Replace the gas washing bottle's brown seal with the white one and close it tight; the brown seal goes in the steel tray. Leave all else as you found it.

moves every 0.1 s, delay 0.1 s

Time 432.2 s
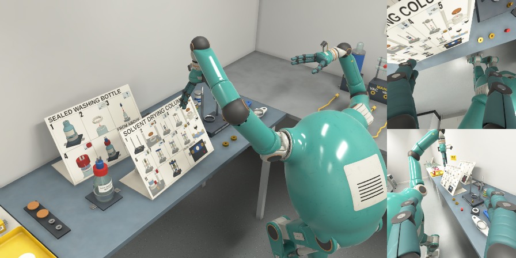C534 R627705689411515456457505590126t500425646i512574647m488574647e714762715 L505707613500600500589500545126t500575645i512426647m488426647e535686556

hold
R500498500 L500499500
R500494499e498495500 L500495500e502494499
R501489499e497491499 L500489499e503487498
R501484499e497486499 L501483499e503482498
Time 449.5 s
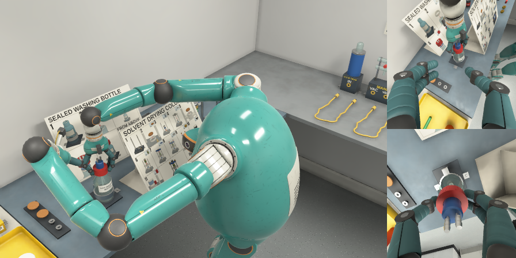C534 R410748555502600501582498558045t500468645i512531646m488531646e468690600 L398701510505569572595519474051t500535646i512467647m488467647e448699431

R500500500499447501500
R500500500499446501500e499503503
R500500500499447501500
R500500500499447500500
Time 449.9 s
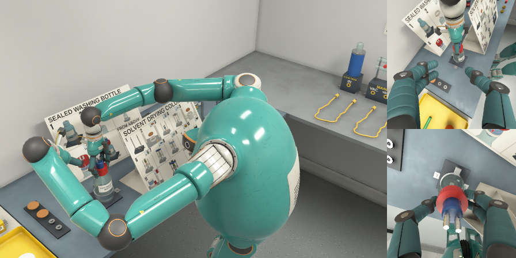C534 R410748555501600501517499599045t500468645i512531646m488531646e468690600 L398701510505569572595519474051t500535646i512467647m488467647e448699431

R500500500500447500500
R500500500499447500500
R500500500499447500500
R500500500499447500500
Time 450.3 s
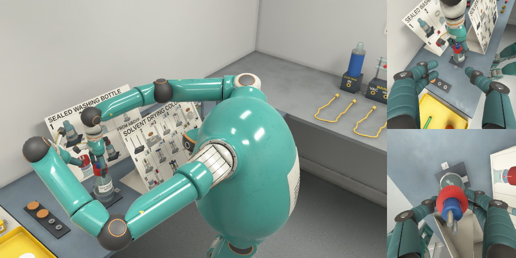C534 R410748555501600501443500582045t500468645i512531646m488531646e468690600 L398701510505569572595519474051t500535646i512467647m488467647e448699431

R500500500499447500500
R500500500499446500500
R500500500499447499500t500519495i500485497m500485497
R500500500499447499500t500507499i500495499m500495499
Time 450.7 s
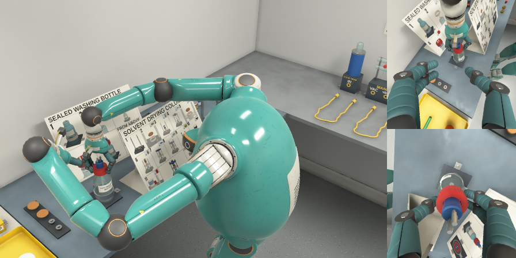C534 R410748555501600501402500517045t500468645i512531646m488531646e468689601 L398701510505569572595519474051t500535646i512467647m488467647e448699431

R500500500500450499500t500499500i500501500m500501500
R500500500500468500500t500498500i500502500m500502500
Rt500497500i500503500m500503500
Rt500497500i500504500m500504500
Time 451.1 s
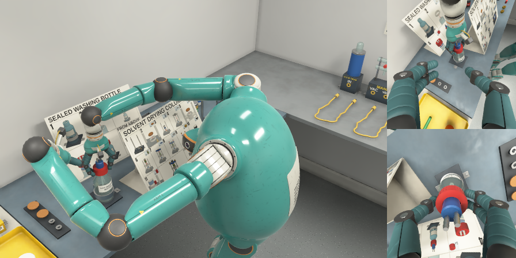C534 R410748555501600501411501454049t500466646i512532647m488532646e468689601 L398701510505569572595519474051t500535646i512467647m488467647e448699431

R500500500500504499500t500495500i500505500m500506500
R500500500500522499500t500497500
R500500500500542500500t500498500i500503500m500503500
R500500500501551500500
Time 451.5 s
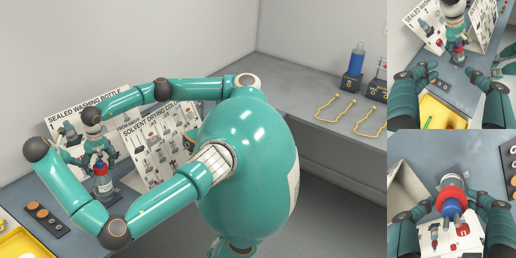C534 R410748555502600501406502465058t500462646i512536646m488537646e468689601 L398701510505569572595519474051t500535646i512467647m488467647e448699431

R500500500501553500500e500504500
R500500500501553500500
R500501500500554500500
R500499500500554500500
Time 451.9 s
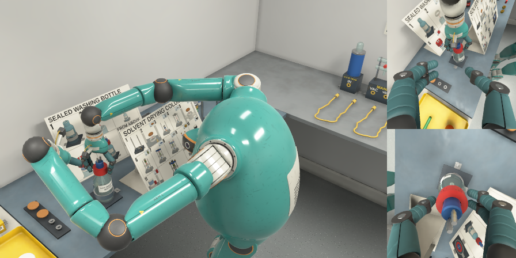C534 R410748555502600501408501539060t500461646i512538646m488538646e468690601 L398702510505570572595519474051t500535646i512467647m488467647e448699431

R500500500500554500500
R500500500501554500500
R500500500501554500500
R500500500501553500500
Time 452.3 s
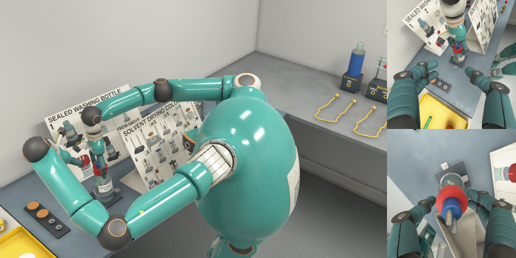C534 R410748555501600501464500593060t500461646i512538646m488538646e468690601 L398701510505569572595519474051t500535646i512467647m488467647e448699431

R500500500500553500500
R500500500500554500500
R499500500500554500500
R499500500501553500500
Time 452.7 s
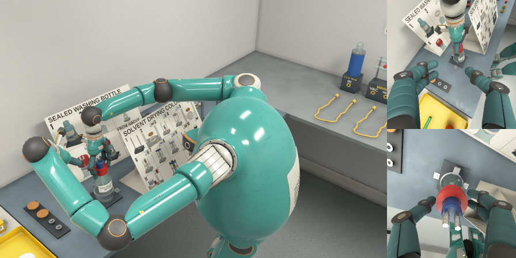C534 R410748555501600501541499591060t500461646i512538646m488538646e468690601 L398701510505569572595519474051t500535646i512467647m488467647e448699431

R500500500501553500500
R500500500500553500500e501504499
R500500500500554500500
R500500500500554499500
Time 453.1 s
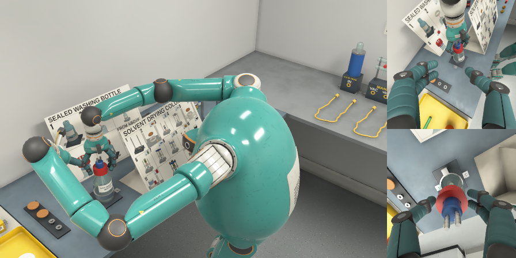C534 R410748555501600501594499535060t500461646i512538646m488538646e468691601 L398701510505569572595519474051t500535646i512467647m488467647e448699431

R500501500500554499500
R500500500500554500500
R500500500501553500500t500504500i500496500m500496500
R500500500501553500500t500505500i500495500m500495500
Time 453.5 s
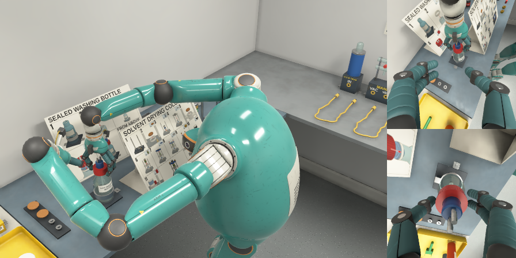C534 R410748555501600501591499458060t500461646i512538646m488538646e468691601 L398701510505569572595519474051t500535646i512467647m488467647e448699431

R500500500500550500500t500505500
R500500500500532500500t500505500i500495500m500495500
Rt500501500i500495500m500495500
Rt500501500i500499500m500499500
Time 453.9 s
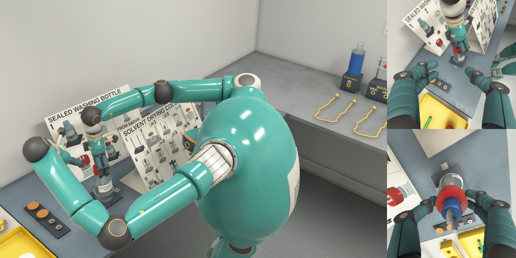C534 R410748555501600501546500411051t500466646i512533647m488533646e468692601 L398701510505569572595519474051t500535646i512467647m488467647e448699431

R500500500500500500500t500512497i500492498m500493498
Rt500524493i500484496m500485496
Rt500531489i500478494m500479494
Rt500528490i500480494m500481495
Rt500526491i500479495
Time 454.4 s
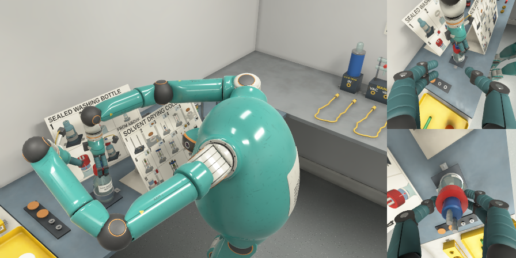C534 R410748555501600501544500410046t500468645i512531646m488531646e468692601 L398701511505569572595519474051t500535646i512467647m488467647e448699431

Rt500524492i500481495
Rt500523493m500483496
R501499499500488500500t500522493i500482496
R501499499500466500500i500483496m500484496
R501499499500450500500
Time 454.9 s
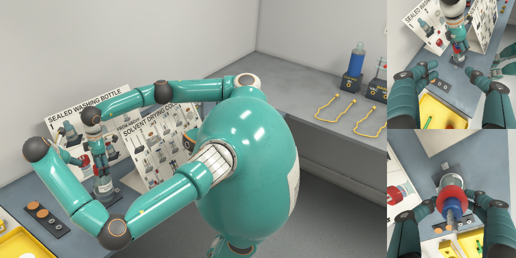C534 R410748555501600501556500417045t500468645i512531646m488530646e468692601 L398701511505569572595519474051t500535646i512467647m488467647e448699431

R501499500500445500500
R501499500499444500500
R501499500499443500500
R501499500500443500500
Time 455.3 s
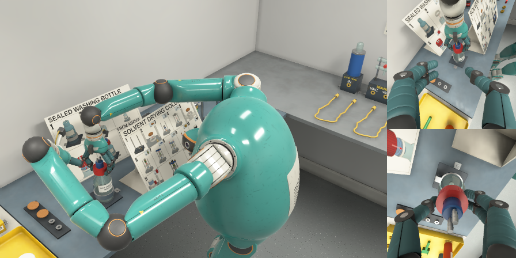C534 R410748555502600500598499482045t500468645i512531646m488530646e468691601 L398701510505569572595519474051t500535646i512467647m488467647e448699431

R501499500500444500500
R501499501500444500500e500502501
R500499501499444500500
R500499501499444500500
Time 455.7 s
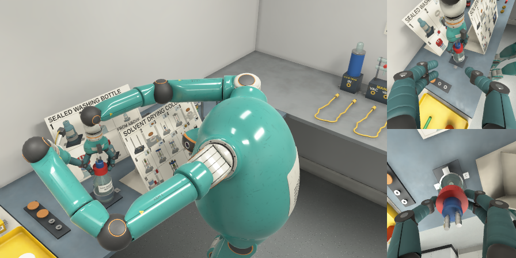C534 R410748554502600501580498560045t500468645i512531646m488530646e468690600 L398702510505569572595519474051t500535646i512467647m488467647e448699431

R500499501500445501500
R500499501500445501500
R500499501499444500500
R499499501499444500500
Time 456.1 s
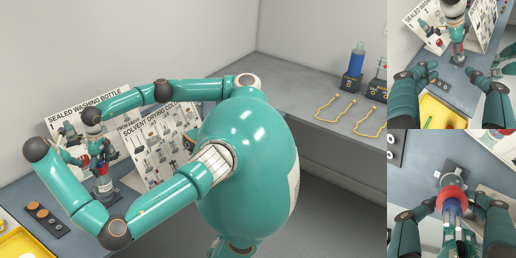C534 R410748554501600501510499599045t500468645i512531646m488530646e468690601 L398701510505569572595519474051t500535646i512467647m488467647e448699431

R499499501499445500500t500521494m500484497
R499499501499445500500
R499499500499444500500
R499499500499444500500m500485497
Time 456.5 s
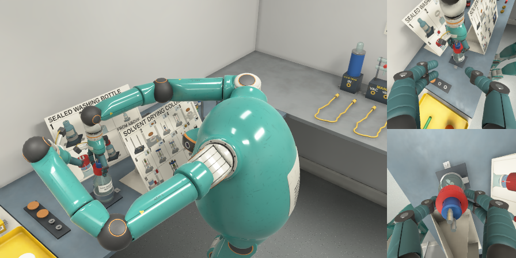C534 R410748555502600501435500576046t500468645i512531646m488530646e468689601 L398701510505569572595519474051t500535646i512467647m488467647e448699431

R499499500499444500500i500484497
R499499500499444500500t500511498i500492499m500493499
R499499500499444500500t500501500i500500501m500500501
R500499499499457500500t500499500i500502500m500502500
